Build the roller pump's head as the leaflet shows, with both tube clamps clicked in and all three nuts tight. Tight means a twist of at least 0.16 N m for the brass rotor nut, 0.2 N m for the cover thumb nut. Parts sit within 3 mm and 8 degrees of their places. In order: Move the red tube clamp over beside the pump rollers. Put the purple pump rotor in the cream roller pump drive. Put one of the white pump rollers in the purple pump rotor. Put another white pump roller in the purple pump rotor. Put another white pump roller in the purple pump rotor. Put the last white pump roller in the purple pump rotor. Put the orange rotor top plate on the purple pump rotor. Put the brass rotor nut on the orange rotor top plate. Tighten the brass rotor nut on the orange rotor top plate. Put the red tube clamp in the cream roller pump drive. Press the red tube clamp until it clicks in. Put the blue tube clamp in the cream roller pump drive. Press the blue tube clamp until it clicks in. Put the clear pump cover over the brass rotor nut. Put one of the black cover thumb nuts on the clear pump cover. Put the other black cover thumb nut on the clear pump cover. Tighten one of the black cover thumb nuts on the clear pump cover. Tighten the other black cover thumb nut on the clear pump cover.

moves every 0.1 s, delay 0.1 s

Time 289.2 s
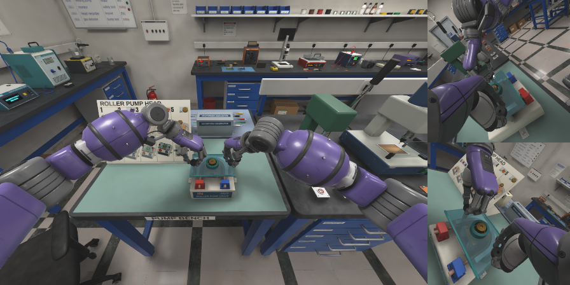C541 R517606341500600499463501593017t515530624i524563625m506562625r490542556e589572280 L481606341499600500401499511017t514473624i524441626m506441625r490457556e414562289 E500541

R500500500500557499500t499500500i500501500m500501500r500499500 L500500498500556500500t499500500i500499500m500499500
R500500499501525499500t500499500r500499500 L500500499500525501500t499501500m500498500
R500501499501482499500t500499500i500502500m500502500 L499500501500482501500t500501500i500498500m500498500e482502493
R500501499500452500500t501499500i500503500m500502500 L498501501500451501500t500501499i500497500m500497500
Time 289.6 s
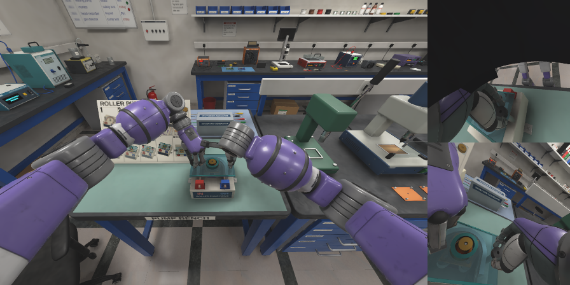C541 R517606341499600499528501596020t513528624i524564625m506563625r490542556e575578283 L481605340501600500428501570021t514476625i524440626m506440624r490457556e430558297 E500541

R500500499500443501500t500497500i500504500m500504500 L498501500500442500500t500503500i500496500m500496500
R499499499500444501500t500496500i500506500m500507500r500499504e533479491 L499500500501443500500t501505500i500490499m500491500r500502504
R500499500500445501500i500504500m501506500r500499505 L499500500501445500500t501502500m500490500r500501505
R500499501500445501500t501498500r500500507 L500500500501445499500t501499500i499494499m500494500r500500507
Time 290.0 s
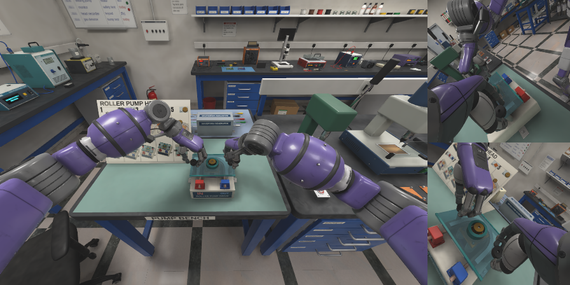C541 R517606340501600499448501586029t514525624i524569625m506568625r490542558e592570279 L480606340498600500400498494031t514479624i524433626m506433625r490458557e408563285 E500541

R500499501500445502500r500499506 L501500500501445498500i499499500r500501506e487520478
R500499501500445502500r500499505 L501499500501445499500r500501505e500527483
R500499501500444501500t500499500 L500500500500444499500
R499499501500444501500t500505500i499495500m500495500 L500499501501444500500t500495500i500504500m500504500r500501502
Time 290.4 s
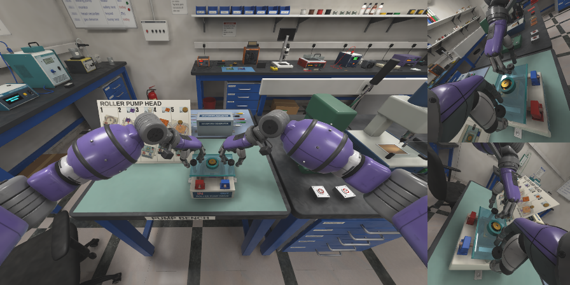C541 R517606341500600499405501533032t515524624i524570625m506571625r490540565e591566283 L480606340499600499427499431033t515477624i524429625m506429625r490459564e405569279 E500541

R499500500500442501500 L500500501501442500500i500504500
R499500500500441501500t500505500i500495500m500495500 L500499501501441500500i500504500
R500500500500443500500t500505500i500495500m500495500 L500499501500443500500t500496500i500504500m500504500
R499499500500467500500t500499500i500495500m500495500 L501500500500467500500t500499500i500504500
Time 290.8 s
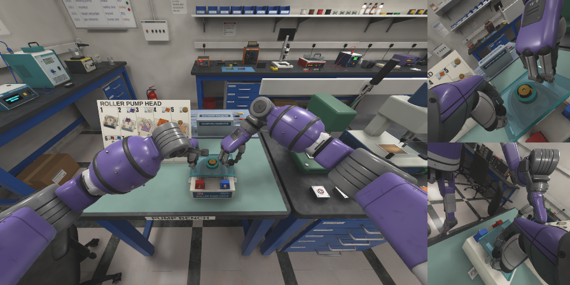C541 R517606341499600499411499454023t515528624i524566625m506566625r490540566e574562294 L480606341500600500500500400025t515473624i524433625m506432625r490460566e416577281 E500541

R499500500500510499500t500499500i500494500m499500500 L501500499500510501500t500501500i500504500m500504501e492496499
R501501500500544498500t500503499i500499499m500500499 L499501499500544502500i500505500m500504500
R502500500500556499500t500510498i499497499m500497499r500500499 L499500499500556501500i500505500m500504500
R501500500500558499500t501515496i498494498m500494498r500500497e549512470 L500500499499558500500t500498500i500501500m500501500
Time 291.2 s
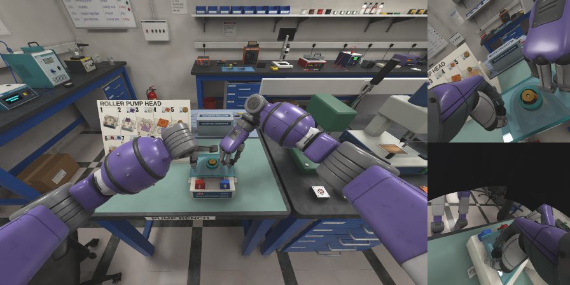C541 R517606341500600499412500453021t515527625i524562626m506564625r490540566e574562294 L480606341499600500501500400022t515473624i524437626m506436625r490460566e416577281 E500541

R500500500501559500500t502516495i498492497m500491497 L501500499499558500500t501492499i499504499m500503499r500500499
R500500500501558500500t502514496i499491497r500500497 L500500499500558500500t501486497i499506498m500505498r500500497
R500500500501556500500r500500497e518514478 L500500499500557499500t501485496i499508497m500507497
R500500500500556500500t501514496 L500500500499556499500i499509497r500500497
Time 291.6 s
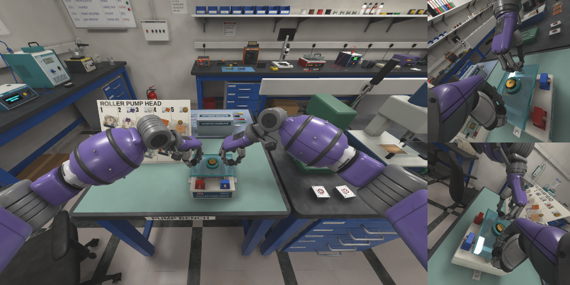C541 R517606341501600499405501532017t515531624i524562625m507564625r490540563e591566283 L480606341498600500428499431019t515471624i524437626m506437625r490460565e405569279 E500541

R501500500500556500500m499491497r500500497 L501500500499556499500r500500497
R501500500501557500500i498493498r500501497 L501500500500557500500i498508497
R501500501501557500500 L501500500500557500500r500500497
R501499501501559499500t501508498i499496499m500495498r500500499 L501500500500559500500t500493498i499504499m500504499r500500499
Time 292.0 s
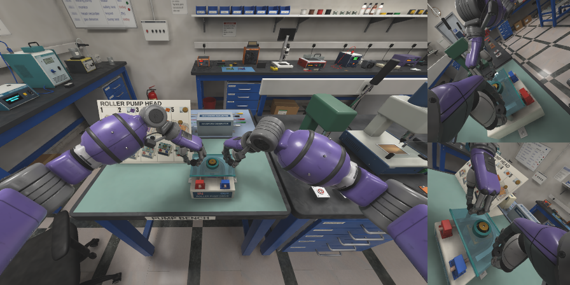C541 R517606341500600499457501590017t515531624i524562625m506564625r490541559e590572279 L480606341499600500400499504017t516470624i524438625m506438625r490460561e413565287 E500541

R501499500500557499500t500501500i500499500m501500500r500499502 L501500500500557500500t500499500i500501500m500501500r500500501
R501499500500537499500t499499500i501500500m500501500 L501499500500536500500t500501500i500499500m500499500r500500502
R501500500500494500500t499499500i500501500m500502500 L501500500500494501500t499501500i500498500m500498500
R501500499500458500500t500499500i500502500m500502500 L500500499500459501500t499501500i500498500m500497500e461513481
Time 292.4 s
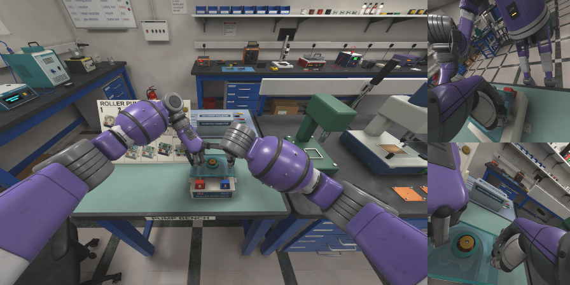C541 R517606341499600499529501596020t515529625i524562626m507565626r490540560e574579283 L481606341501600500428501569020t517472625i524437626m506438625r490460561e431559297 E500541

R501500499500443500500t500498500i500503500m500503500 L499500499500444501500t499502500i500497500m500496500
R500500499500442501500t499495500i500507500m500505500r500500502 L500500499501443500500t500505500i500493500m500494500r500500502
R500499500500441501500t500496500i499507499r500500504 L500500500501441499500t500505499r500500503
R500499500500441502500i499505500r500500504 L500500500501442499500t500503500m500496500r500500503
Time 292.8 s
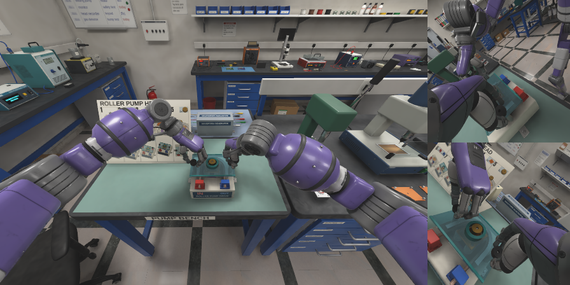C541 R517606341501600498463502593026t515526625i525567626m507568625r490540561e588574279 L480606340498600500401498510027t515475625i524433626m506433625r490460562e414565288 E500541

R500499500500443502500r500500503 L500499500501444499500t501500500i499499500r500500502e481512478
R500499501500444502500t500499500i500499500r500500502 L501500500501445499500t500499500
R500499501500443502500 L501500500500443499500r500500501
R499499501500443502500t500506500i500495500m500495500r500500501 L500499501501443499500t500495500i500505500m500504500
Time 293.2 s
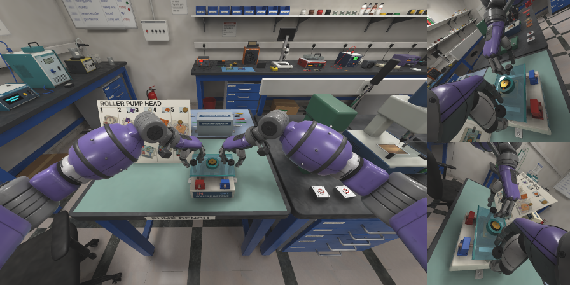C541 R517606341501600499404502528032t515524625i524571625m507571625r490540565e588567284 L480606340499600500431499428033t515477624i524429626m506429625r490460565e406571279 E500541

R499499501500442502500t500506500 L500500501501442499500i500506500
R499499500500443501500i500495500m500495500 L500500500500442500500m500505500
R499500500501442501500t500505500i500495500m500495500 L500500500500442500500t500496500i500506500m500505500
R500500500500452500500t500500499i500495500m500495500 L501500500500451501500t500496500i500506500m500505500
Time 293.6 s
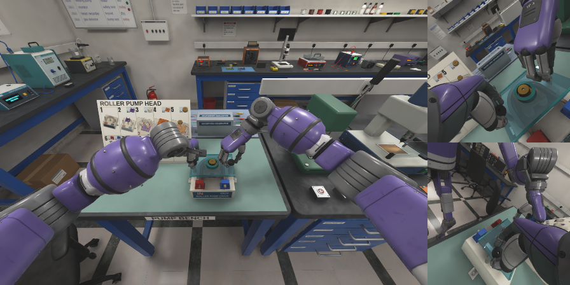C541 R517606341500600499410499457023t515528625i524567625m507566625r490540566e575563293 L480606341500600500496500400024t515473624i524435626m506433625r490460566e415577281 E500541

R500499500500473500500i500495500m500494500 L500500499500472501500t500499500i500506500m500505500
Rt499500500i500495500m500500499 L500500499t501498499i500502499m500501499
R500500501501499499500t499500500 Lt501492498i499504498m500503498r500499499
R500500501t499506499i499498499m499496498 Lt501485496i499506497m500505497r500500497
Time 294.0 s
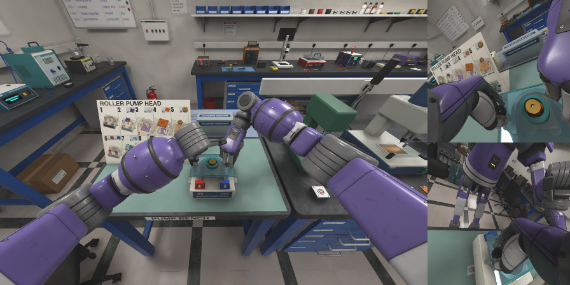C541 R517606340499600499437498422020t516527624i524562626m507563626r490540566e563558298 L480605341500600501540500408020t515473625i524438626m506437626r490460566e427581284 E500541

Rt500512497i499496498m499492498r500500497 Lt501484495i498508497m500507497
R500500500500508500500t500509498m499494499 L500500500500509500500t501487497r500500497
R500501500500529499500t500509497i499495498m500494498r500500497e530509489 L499500500500529500500t500491497i499507498m500506498r500500497
R500501500500548499500t500511497i499494498m500494498r500500497 L499500499499548501500t500490497
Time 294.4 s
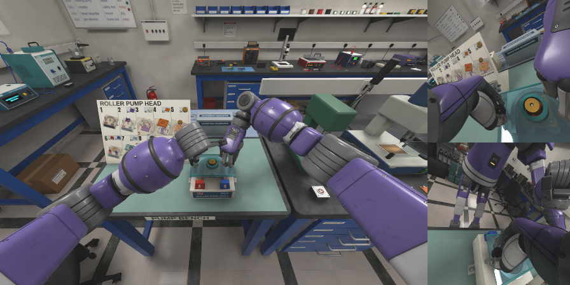C541 R517606340500600499434499425018t516528624i524561625m506562626r490540564e563558298 L481606340500600500536500407018t516470624i524438625m507436625r490460563e425580283 E500541

R500500500500557500500m500493497 L499500499499557501500r500500497
R501500501500558500500t501513497i499494498m500492497r500500497 L499500499500558500500t500488497i498507498m499506498r500499497
R501500501500557500500t502514496i498493498m500491497r500501497 L499500500500557499500t500486497i498508498m499507498
R501500500500558500500t502515496 L499500500499557499500t500486496i498509498r500499498
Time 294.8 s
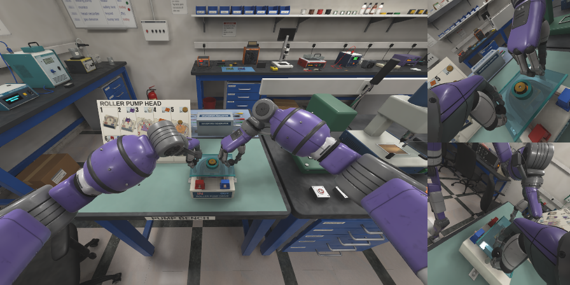C541 R517606341501600499401501488018t515529624i524561625m506562625r490540560e582565288 L480606340499600500464499407018t516470624i524438625m507437625r490460559e410575279 E500541

R501500500501557501500t502514496i498492498m499490496r500501497e523511477 L499500500499556499500r500499498
R501501500501555500500r500501498 L500501501500555499500m500508497
R501500500500555500500e497517490 L500501501500556500500
R501500500500557500500 L500501501500557500500m500507497r500499499
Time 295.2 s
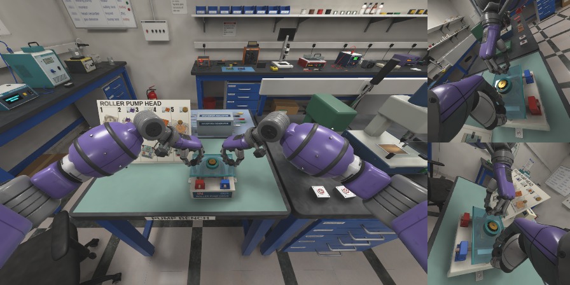C541 R517606341500600499423501563017t516530624i524561626m506563626r490541557e592569279 L480606340499600500408499461018t516470624i524438626m506437625r490458557e407568281 E500541

R502501500500558500500r500501499 L500500501499558500500
R502500500500558499500t501509497i499494498m500493497 L500500500499558500500t500490497i499505498m500504498
R502500500500559499500t500502500i500499500m500498500r499500500 L501500500500559500500t500498500i500501500m500501500r500501500
R501500500500544499500t499499500i500501500m500501500r500499501 L501500500500544500500t500501500i500499500m500499500r500501501
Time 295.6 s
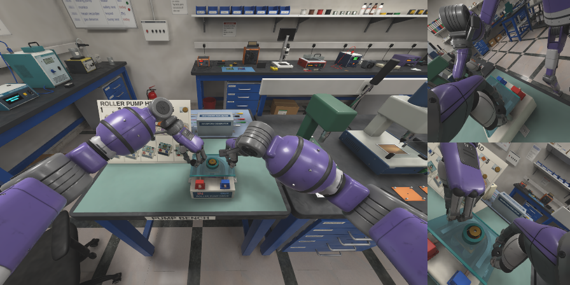C541 R517606341499600499502501600018t516529624i524562626m506563626r490543556e578579281 L480606340500600500413500549018t516471624i524438626m506437625r490457556e426562295 E500541

R501500499500505499500t499499500i500502500m500502500e496499503 L501500500500504500500t500501500i500499500m500499500
R501501499500465499500t500499500i500502500m500502500 L501501500500465501500t499501500i500498500m500498500
R501500499500445499500t500498500i500503500m500503500 L500501499500446501500t499502500i500498500m500497500e453516473
R500500499500442500500t499494500i499508500m500507500r500500502 L500500499500443500500t499505500i500492500m500494500r500501502
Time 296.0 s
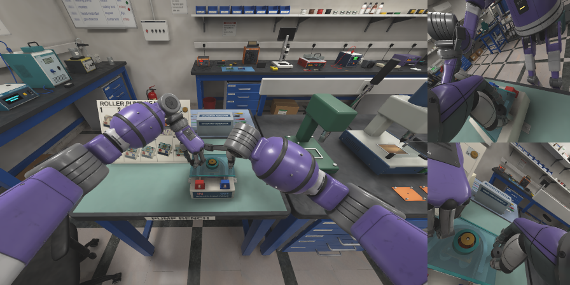C541 R517606341500600499507501600022t516527624i524564626m506564626r490542557e579578281 L480606341499600501414499551022t516473624i524436626m506436625r490458557e425562294 E500541

R500500499500442501500t499496500i499507499r500499505 L500499500500443499500i500493500r500501505
R500499500500442501500m500504499r500499505 L500500500500443498500t499502500r500501505
R500499501500442502500r500499506 L501500499501443498500i500499500r500501506
R500499501500445502500i501499500r500500505 L501500499500446499500r500500505e491516483
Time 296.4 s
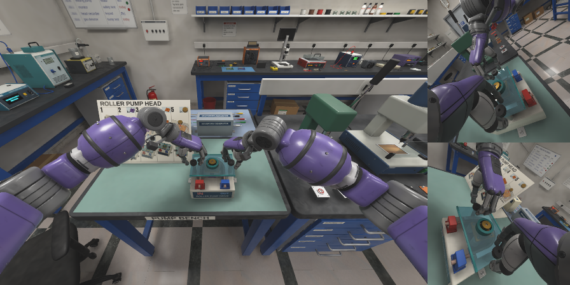C541 R517606340501600499425502566033t515523624i523572625m506571625r490541562e591569280 L480606341499600500407499463033t515477625i524429626m506430625r490459561e406568280 E500541

R500499502500444502500 L501500500500444499500
R500500501500443501500t500504500i501498500m500497500r500500502 L500500501500442499500t500495500i500505499m500503500r500500502
R499499501500442501500t500505500i500495500m500496500 L500499501501441500500t500494500i500507499m500505500
R499500500500442501500t500505500m500496500 L500500501500442500500
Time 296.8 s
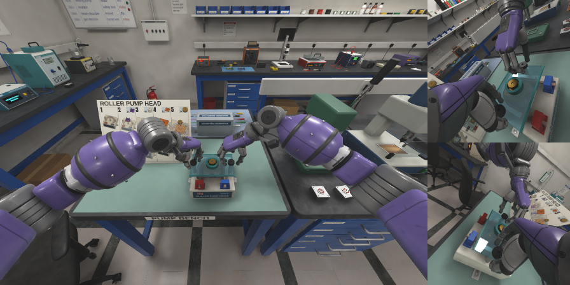C541 R517606341501600499400501502032t515524624i524571625m506571625r490541566e585566286 L480606340500600500452500412031t515476625i524430626m506430625r490459566e408574278 E500541

R499500500500442501500t500504500i500495500m500495500 L500500501500442500500t500495500i500505500m500505500
R500499500500453500500t500504500i500495500m500496500 L500500500500453501500t500495500i500499500m500505500
R500499500501492499500t500499500i500495500m500495500 L501500500500492501500t501500499
R500500500501533499500i500495500m500495500e532511485 L500501500499533501500t501496499i499501500m500501500
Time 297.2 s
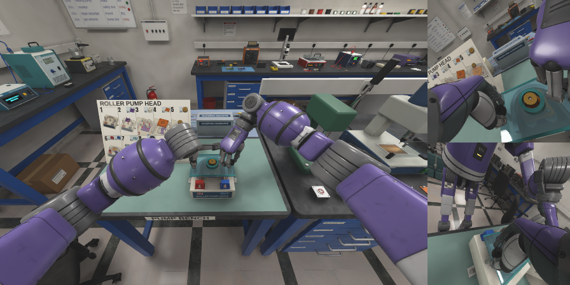C541 R517606340499600499428498431022t516527625i524565625m506565625r490540566e566560297 L480605340501600500527500404021t514471625i524436625m506436625r490460566e423581282 E500541

R501501499500554499500t499502499i500499500m500501500 L499501499499553501500t501490497i499505499m500504498r500500498
R501501500500558499500t500509498i499498499m500498499r500500499 L500500499500557501500t500483495i499509498m500505497r500500497
R501502501500559500500t501515496i499496498m500495497r500500497 L500501500500559500500t499483495m500507497
R501501501500559500500t502516496i499493498m499491497 L500500500499559500500r500500497
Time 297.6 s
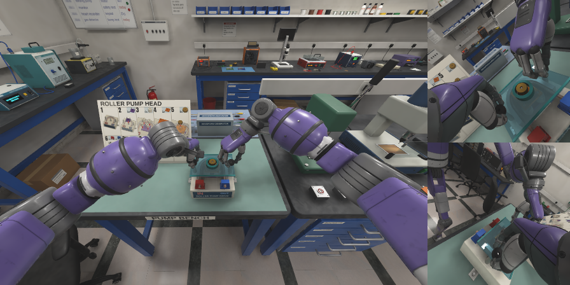C541 R517606341501600499400501493019t515529624i524562625m506565626r490540566e585567286 L480606340499600500460500408018t516469624i524437625m506436625r490460564e408574278 E500541

R500500500501558500500r500500497 L499500500499558500500r500500497
R500500500501555500500m499491497r500500497e512515482 L500500501500556499500m500508497
R500500500501555501500t501513496 L500500501499556499500r500500497
R500500501500557501500i498493497r500500497 L500500501499556500500
